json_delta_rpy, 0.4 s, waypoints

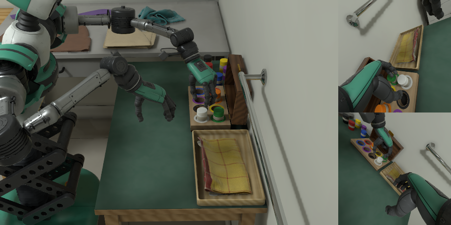R 506 -251 163, 0 0 -100, 97 25 0, 63, tips 15 8 124, 21 86 125, 4 86 125, -13 87 122, -27 89 109. L 663 -72 98, 4 -4 -100, -65 76 -5, 47, tips 15 -16 124, 24 -78 125, 6 -78 125, -10 -40 66, -22 -39 59. Base. Camera 560 -1279 898, -1 82 -58, 100 -1 -2

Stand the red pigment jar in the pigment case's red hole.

{"right": {"position": {"x": -0.1, "y": 0.2, "z": 0.1}, "thumb": {"thumb_x": 0.1, "thumb_y": 0.4, "thumb_z": 0.0}, "index": {"index_x": 0.0, "index_y": 0.2, "index_z": 0.0}, "middle": {"middle_x": 0.0, "middle_y": 0.2, "middle_z": 0.0}, "ring": {"ring_x": 0.0, "ring_y": 0.6, "ring_z": 0.0}, "little": {"little_x": 0.1, "little_y": 0.0, "little_z": 0.1}}, "left": {"position": {"x": 12.8, "y": 160.4, "z": 11.6}, "rotation": {"roll": -1.1, "pitch": -0.5, "yaw": 22.5}, "grip": 0.51, "thumb": {"thumb_x": 0.0, "thumb_y": 0.7, "thumb_z": 0.0}, "index": {"index_x": 0.0, "index_y": -0.3, "index_z": 0.0}, "middle": {"middle_x": 0.0, "middle_y": -0.9, "middle_z": 0.0}, "ring": {"ring_x": 0.0, "ring_y": 0.1, "ring_z": 0.0}, "little": {"little_x": 0.2, "little_y": 0.0, "little_z": 0.1}}}
